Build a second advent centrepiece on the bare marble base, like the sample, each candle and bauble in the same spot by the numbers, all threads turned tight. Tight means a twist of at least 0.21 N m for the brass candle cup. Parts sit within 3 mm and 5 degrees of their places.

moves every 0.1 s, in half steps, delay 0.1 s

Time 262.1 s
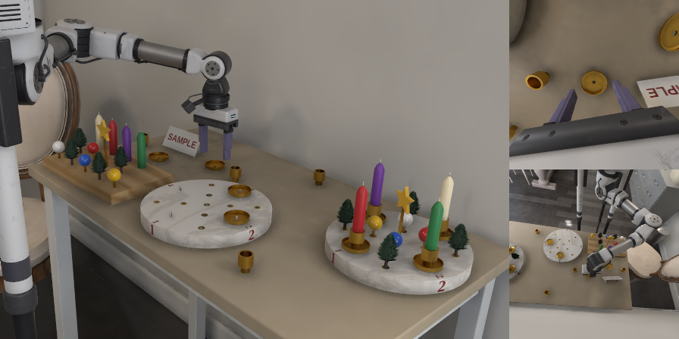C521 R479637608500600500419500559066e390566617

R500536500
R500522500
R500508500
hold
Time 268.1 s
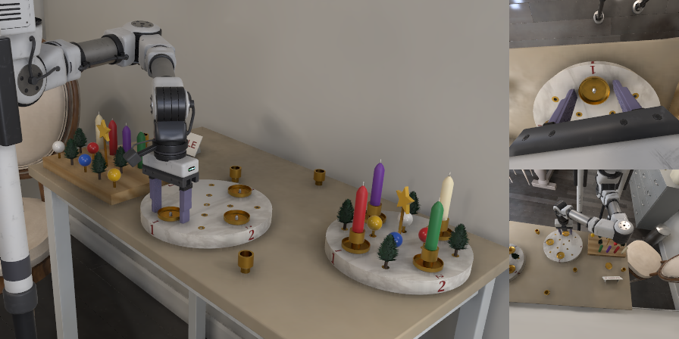C521 R464635518500600500419500558067e434563603

R493446533500476500500
R486450564500464500500
R480458587500458500500
R477466600500454500500
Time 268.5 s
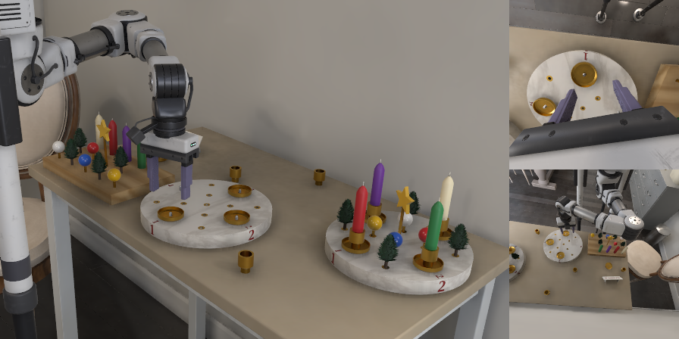C521 R462625527500600500409500542067e426558607

R476472607500452500500
R475472609502448501500e368494528
R475472609502446501500e372494517
R475472609500442500500
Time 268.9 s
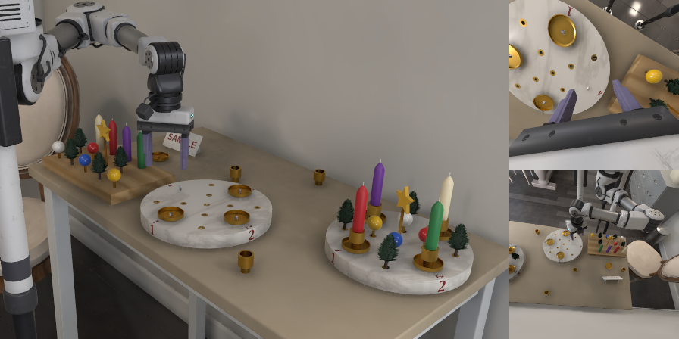C521 R457619548500600500400500508067e399555615

R475472609500438500500
R475472609502436501500
R476470607502434501500
R476470607500434500500
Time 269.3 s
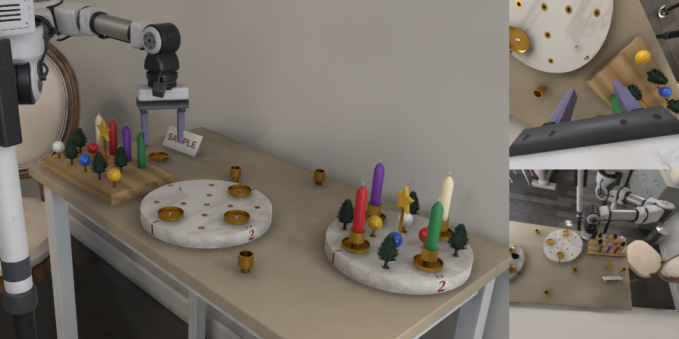C521 R451613571500600500407500464067e375553615

R475472609500434500500
R475472609500434500500
R477472610502436501500
R475474609502440501500
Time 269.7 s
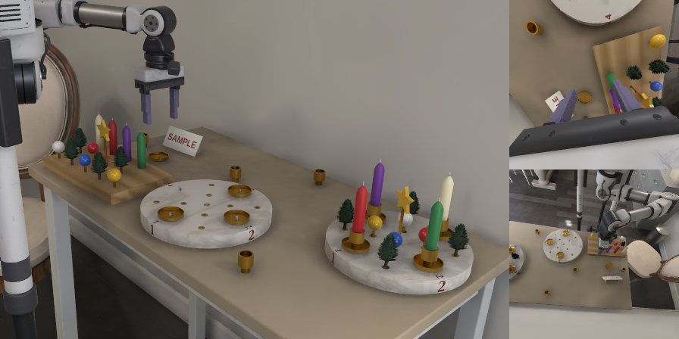C521 R446607593500600499433500426067e359550611

R476492607500442500500
R476516602500444500500
R483556577500448500500
R490588546502452501500
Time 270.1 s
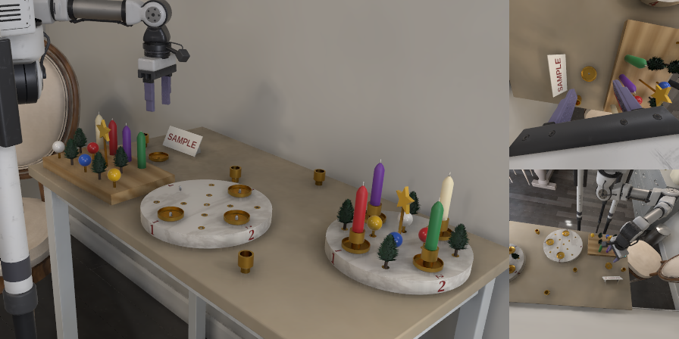C521 R441607614500600499469499405067e352549608

R496606520502456501500
R499606507501458498500
R500588500501466498500
R500564497500476500500e501536506
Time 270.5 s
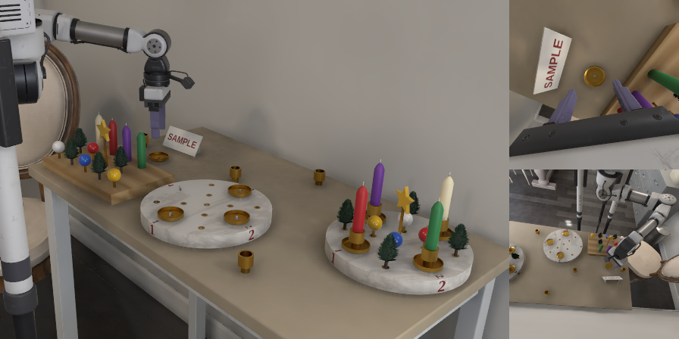C521 R441628618500600500500500400067e351556609

R501532498
R500512500
hold
hold
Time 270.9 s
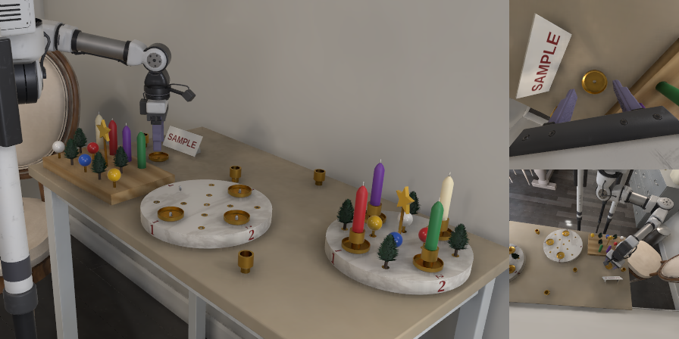C521 R441634618500600500507500400067e352561610

R500518500
R501536498
R501544498
R500536500
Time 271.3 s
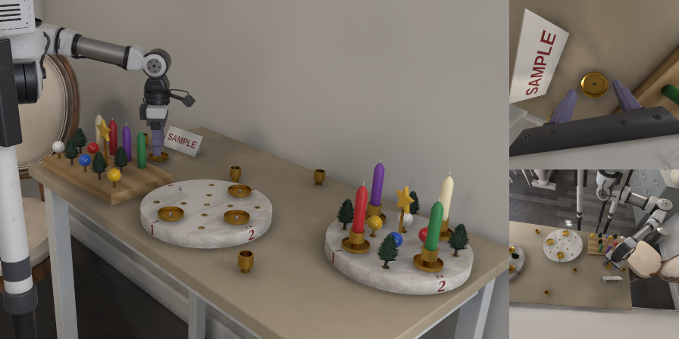C521 R441639618500600500507500400067e352563610

R497522500
R500508500
hold
R500500500501498498460
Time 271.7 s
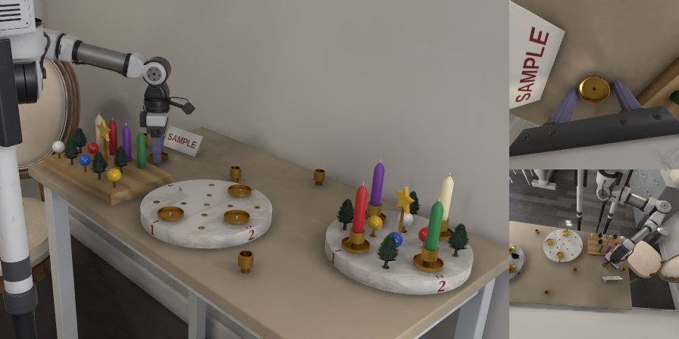C521 R441643618500600500507500400067e352565611

R500500500500498500460
R500500500500500500460
hold
R500500500500500500460
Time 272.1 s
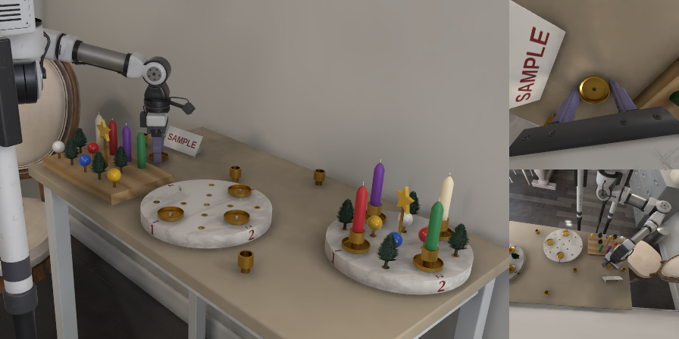C521 R441643618500600500507500400053e352565611

R500500500500500500490
R500500500500500500490
R500500500500500500490
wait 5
R500476497
R503450490
R514434465
